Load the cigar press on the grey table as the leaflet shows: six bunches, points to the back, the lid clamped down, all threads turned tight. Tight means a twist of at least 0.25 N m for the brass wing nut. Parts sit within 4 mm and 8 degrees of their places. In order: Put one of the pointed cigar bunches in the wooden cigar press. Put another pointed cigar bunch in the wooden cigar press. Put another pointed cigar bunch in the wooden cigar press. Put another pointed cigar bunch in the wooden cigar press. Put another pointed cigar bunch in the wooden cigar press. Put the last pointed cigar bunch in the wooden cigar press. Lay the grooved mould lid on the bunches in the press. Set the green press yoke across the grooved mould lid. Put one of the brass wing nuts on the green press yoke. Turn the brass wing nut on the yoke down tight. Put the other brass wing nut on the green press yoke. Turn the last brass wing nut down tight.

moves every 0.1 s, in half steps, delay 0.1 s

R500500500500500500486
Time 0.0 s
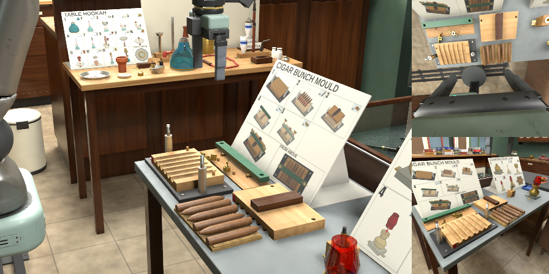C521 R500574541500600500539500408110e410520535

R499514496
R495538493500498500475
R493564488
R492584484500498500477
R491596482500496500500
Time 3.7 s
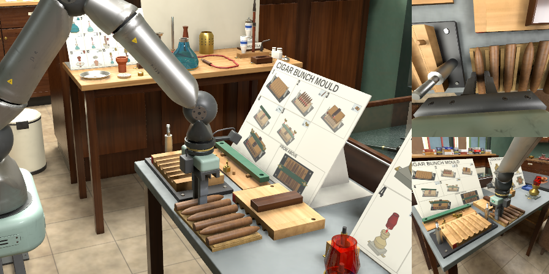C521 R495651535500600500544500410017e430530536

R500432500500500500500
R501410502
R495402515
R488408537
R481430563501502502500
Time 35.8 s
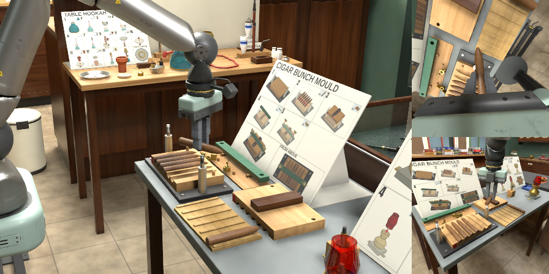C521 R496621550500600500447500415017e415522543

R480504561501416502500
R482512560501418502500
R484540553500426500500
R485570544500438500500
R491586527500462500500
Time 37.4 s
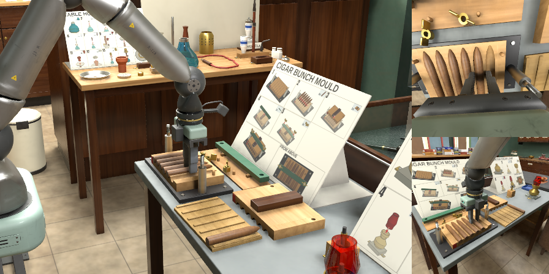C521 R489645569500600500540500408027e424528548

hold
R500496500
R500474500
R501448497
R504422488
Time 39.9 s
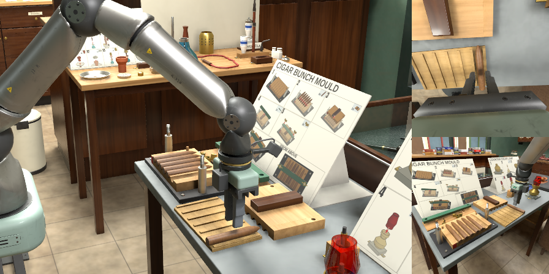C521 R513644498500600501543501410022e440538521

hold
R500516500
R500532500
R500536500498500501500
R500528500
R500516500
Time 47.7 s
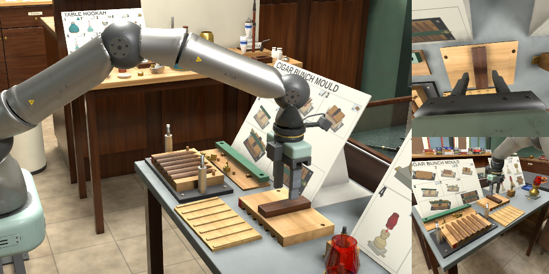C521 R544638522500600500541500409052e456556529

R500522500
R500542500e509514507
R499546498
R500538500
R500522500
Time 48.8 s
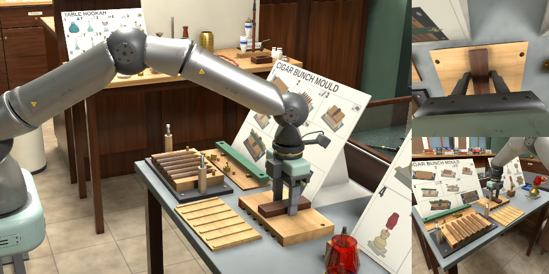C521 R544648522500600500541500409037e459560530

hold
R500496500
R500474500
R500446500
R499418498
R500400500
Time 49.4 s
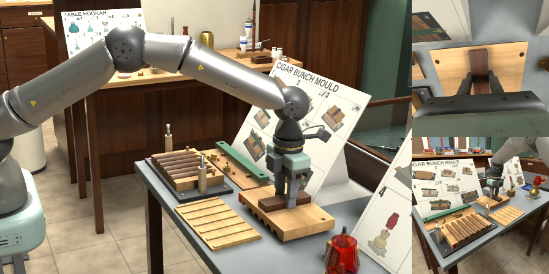C521 R544643522500600500541500409035e457558530

R494392507
R485398516
R465420537
R446444556
R434468568
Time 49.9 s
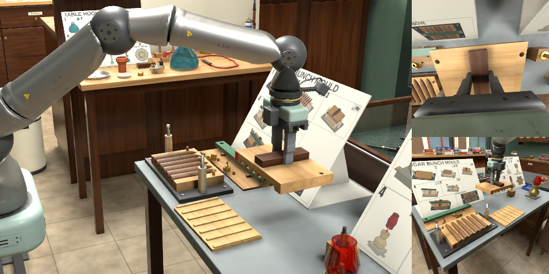C521 R540617525500600500541500409035e450547531

R429488572
R426496575
R426496575500502500500
R427498574
R427498574
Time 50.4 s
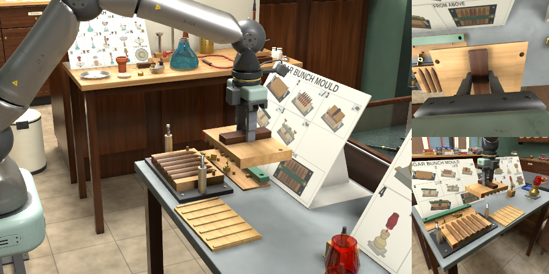C521 R520614545501600500540499409035e432532539

R426496575501500502500
R426496575
R427498574
R427502572
R431518571
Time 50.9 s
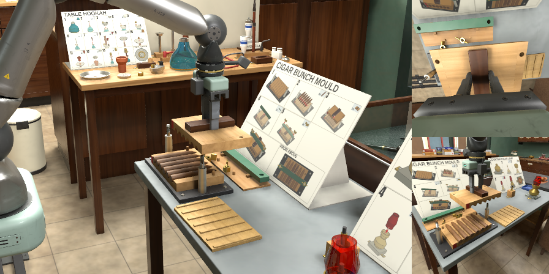C521 R500614566500600500540500408035e417524544

R438538564500502500500
R460566541
R481582518
R495574504
R498548501
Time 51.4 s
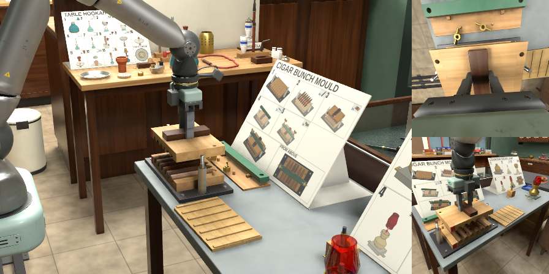C521 R486625579501600500539499408035e414523549

R499522498
hold
R500498500
hold
hold
R500500500
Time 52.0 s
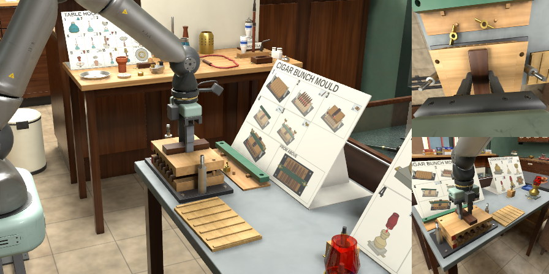C521 R486635580500600500539500408035e417525550

R500504500
R500508500
R500508500
R500508500
R500510500
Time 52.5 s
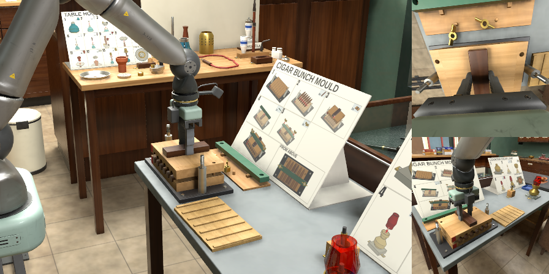C521 R486637580500600500539500408035e418526551

R500510500
R500508500
hold
hold
R500500500500500500512
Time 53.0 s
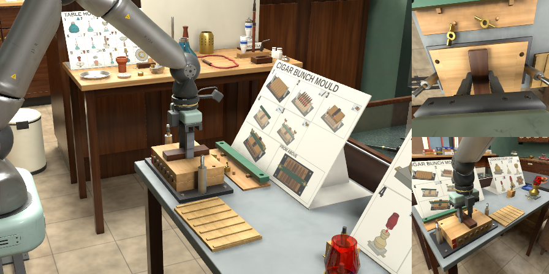C521 R486639580500600500539500408035e420526551

R500502500
hold
hold
hold
R500484500
R500462500500498500500
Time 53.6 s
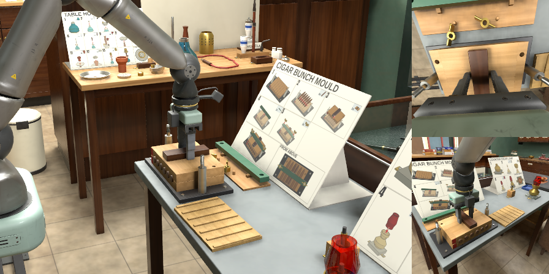C521 R486640580500600500539500408047e420526551

R515454507500478500500
R543460518500450500492
R560474524499430503500
R564488527501422502500
R564498529500420500500
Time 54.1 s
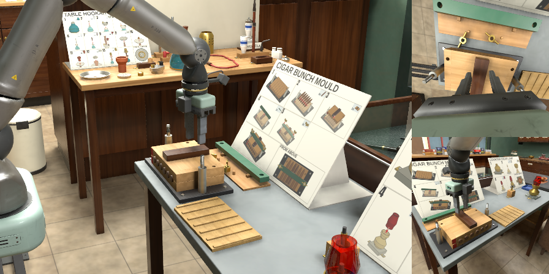C521 R494630583500600500567500426039e422527550

R566500529500420500500
R566502529502420499500
R566502529502420499500
R564506529501422497500
R564516527499424498500
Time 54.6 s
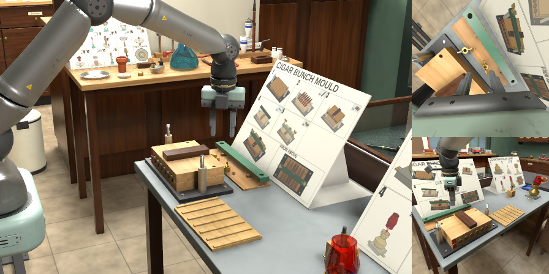C521 R512629591499600500600501494039e438539551

R550526520500440500500
R528534513502464499500
R511526507501484497500
hold
R500502500500500500500
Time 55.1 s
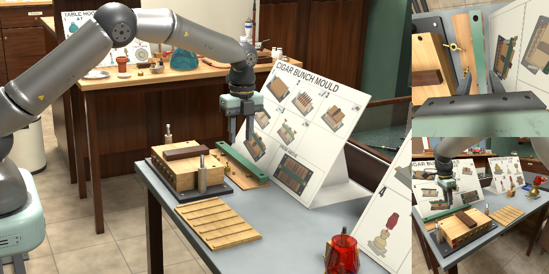C521 R523636596500600500592500539039e448550552

hold
hold
R500512500
R500528500
R500546500
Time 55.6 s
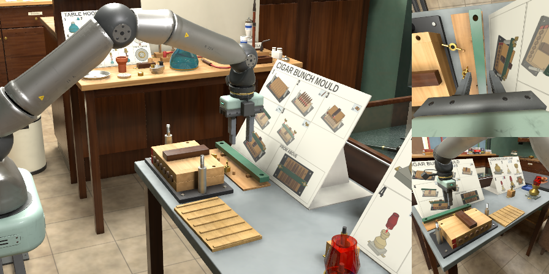C521 R523637596500600500592500539039e449550553

R500556500
R500554500
R500540500
R500524500
hold
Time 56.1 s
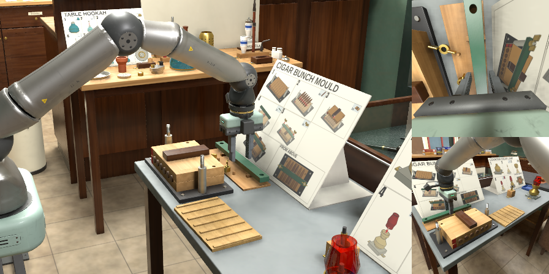C521 R523650596500600500592500539039e452555554

hold
hold
hold
R500500500500500500478
hold
hold
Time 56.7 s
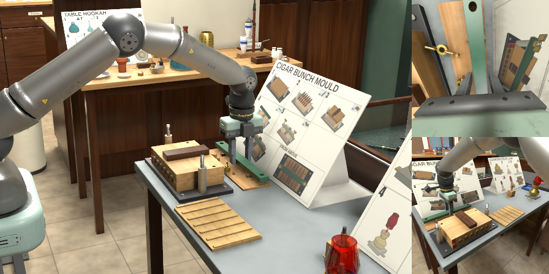C521 R523651596500600500592500539027e452555554

hold
R500494500
R500474500
R500446500
R500418500
R496402500
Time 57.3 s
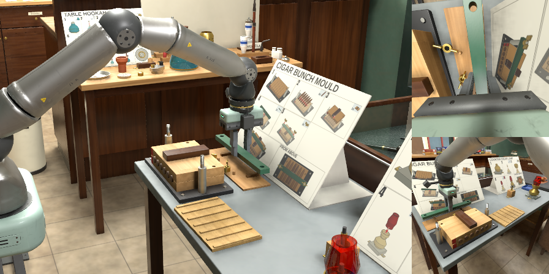C521 R523643596500600500592500539027e451553553

R480400493
R459414481
R435442469
R418468463
R406486460
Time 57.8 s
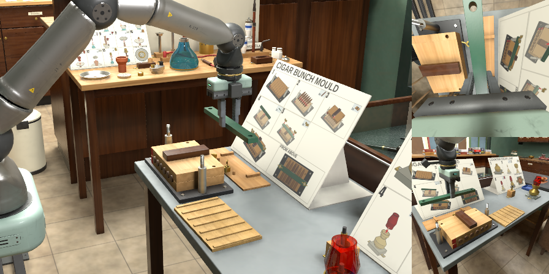C521 R512622591500600500592500539027e439539548

R404494461
R406502460
R416508463
R441516473
R467522485
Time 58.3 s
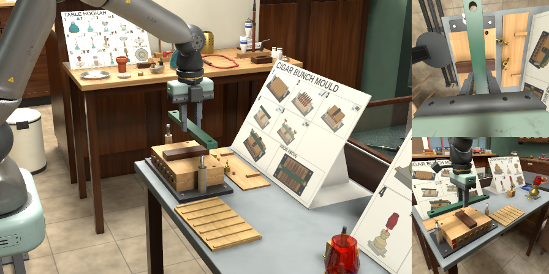C521 R488623580500600500592500539027e419524540

R487514494
R496502500
hold
R500498500
hold
R502504499
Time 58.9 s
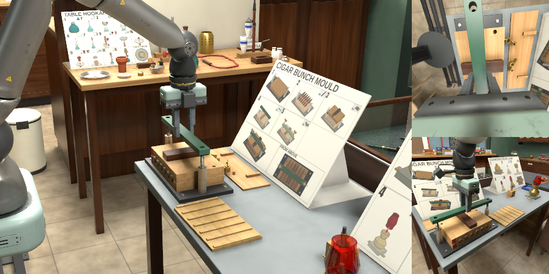C521 R485625579500600500592500539027e416523539

R500508500
R500510500
R500510500
R500510500
R500508500
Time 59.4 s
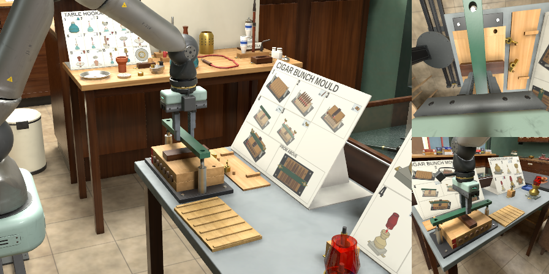C521 R485628579500600500592500539027e418523540

R500508500
R500510500
R500510500
R500510500
R500510500
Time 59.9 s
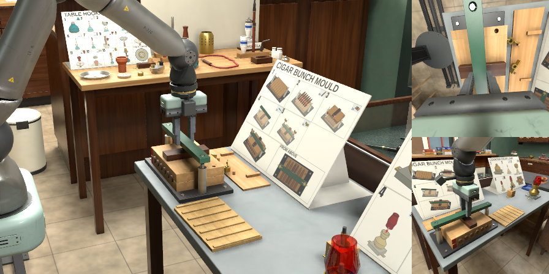C521 R485631579500600500592500539027e419524540

R500508500
R500508500
R500510500
R500510500
R498508501
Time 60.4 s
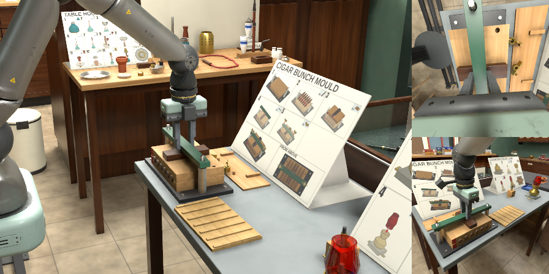C521 R485634579500600500592500539027e421525540

R498504501
R500500500
hold
hold
R500500500500500500513
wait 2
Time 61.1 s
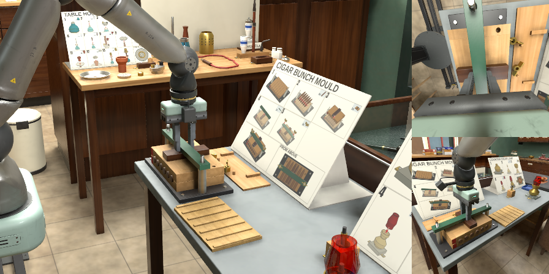C521 R485635579500600500592500539040e421525541

hold
R500494500
R501470502500502500500
R504450505500512500500
R511456519499544503497
R521472533498576505500
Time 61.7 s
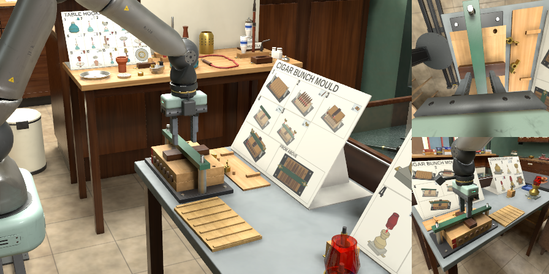C521 R485631580500600500593500537040e419524540

R525486538496588506500
R525496538495588504493
R526500540495590504500
R525500538494590502500
R525500538493588503500
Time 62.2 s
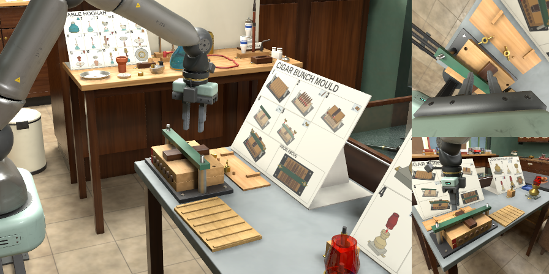C521 R491625590495600498590504458030e424528549

R525502538493588503500
R525506538493590503500
R522516537490586502500
R521550533490572502500
R515576524494556500500
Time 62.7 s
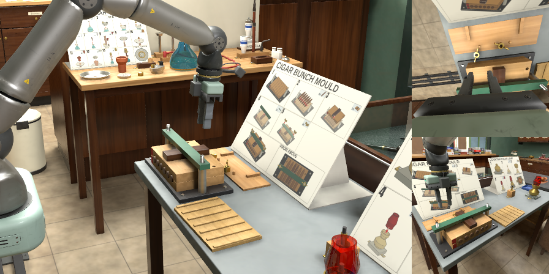C521 R498627600490599497528500404030e430536561

R509572512497532499500
R501552504500510500500
R500526500500502500500
R502508499
hold
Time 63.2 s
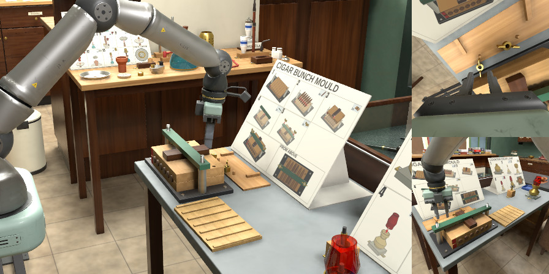C521 R500642603488599496501496400030e436544567

hold
R499522498498498501500
R499542498496496501500
R500548500
R500538500
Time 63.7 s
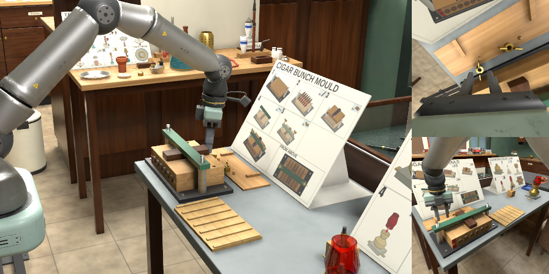C521 R500647603488599495503495400030e437546568

R500522500
hold
hold
hold
hold
R500500500500500500479
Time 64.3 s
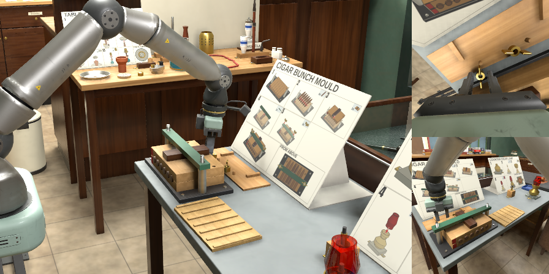C521 R501652603488599494503495400030e439548569

hold
hold
hold
R500486500
R500460500
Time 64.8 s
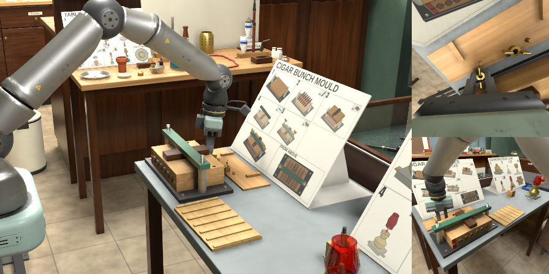C521 R500652603488599494503495400019e439548569

R500430500
R498406501
R494394500500490500500
R485394501504472500500
R475418503506450500500
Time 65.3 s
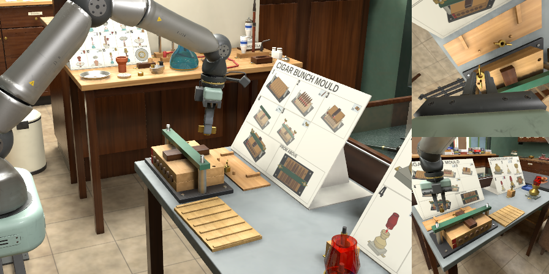C521 R499629603489599494509495401019e433541566

R465452504508428499500
R460482507511416500500
R457494505511414500500
R457498505508414499500
R456500508507412497500
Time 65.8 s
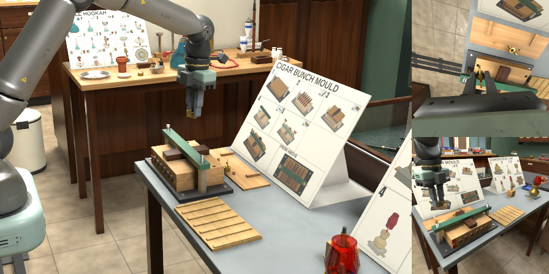C521 R489620605493600497573503431019e425531558

R458500507507412497500
R457500505507414497500
R457502505505414496500
R457504505505414496500
R463512505503428497500
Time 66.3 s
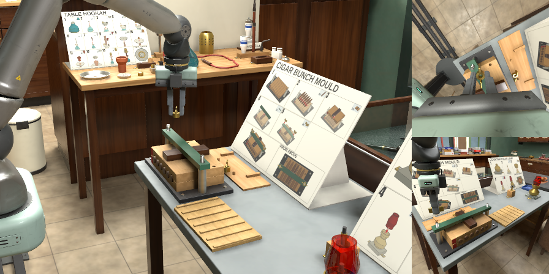C521 R477620606498600499600502508019e418526552

R475522503501450497500
R486522503502472499500
R496510501500490500500
hold
R500500500500500500500
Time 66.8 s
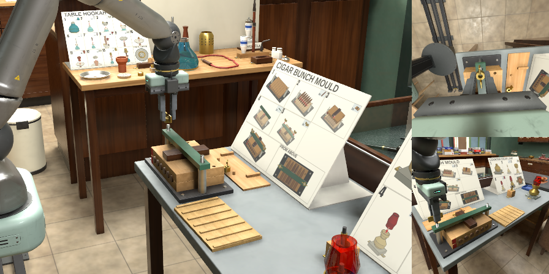C521 R473624607500600500591500541019e416524550

hold
hold
R500502500
R500506500
R500508500
R500510500
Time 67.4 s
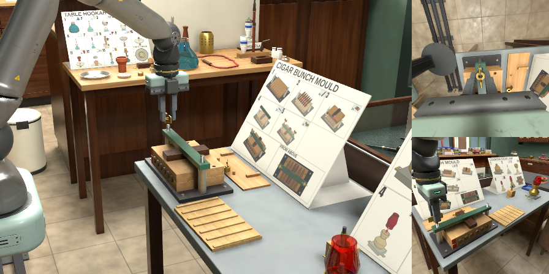C521 R473624607500600500591500541019e416524550

R500510500
R500512500
R500512500
R500510500
R500510500
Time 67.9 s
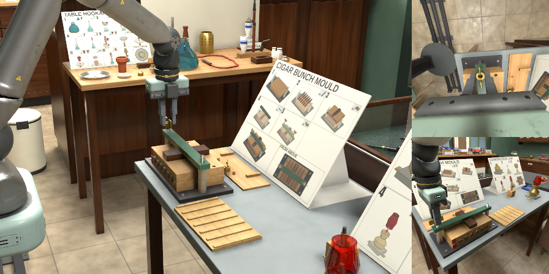C521 R473628607500600500591500541019e418525550

R500508500500528500500
R500504500500572500500
R500502500500600500500
R500502500500608500500
R500502500500608500500
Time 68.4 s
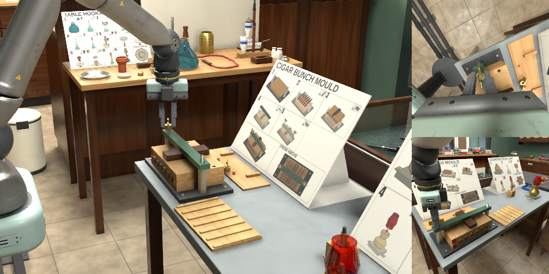C521 R473629607500600500600500506019e416525553

R500502500500608500500
R500502500500608500500
R500502500500606500500
R500502500500606500500
R500502500500608500500
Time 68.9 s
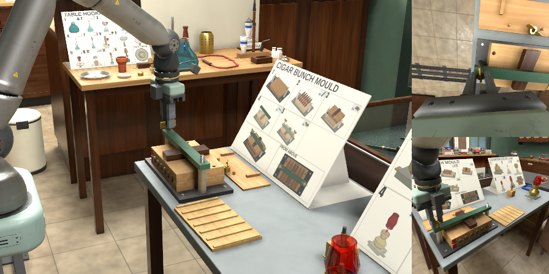C521 R473629607500600500548500412019e413525557

R498502501500608500500
R498502501500608500500
R498502501501580502500
R500502500501534502500
hold
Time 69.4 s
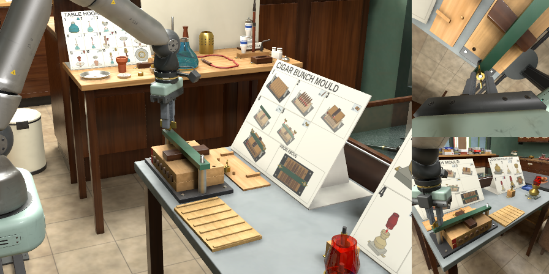C521 R473629607500600500456500410019e410525561

R498502501500500500500
hold
R498502501500498500540
R500498500500498500540
R500494500500498500540
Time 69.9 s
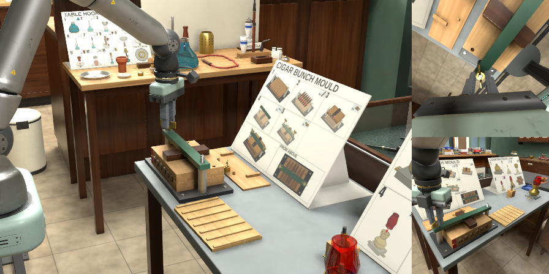C521 R473629607500600500453500412021e409525561

R512490491500500500510
R526490479
R526494456500490500500
R507498433500476500500
R482498434500470500500
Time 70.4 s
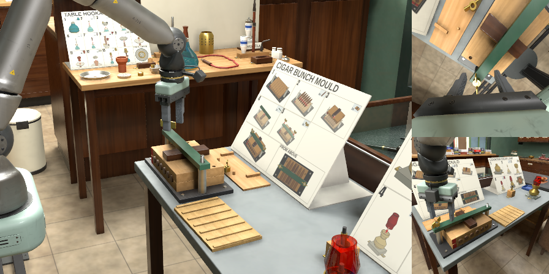C521 R477627602500600500456500410062e410524559

R460500457500468500500
R448500486500468500500
R445500514500466500500
R464500541498466501500
R498500556498468501500
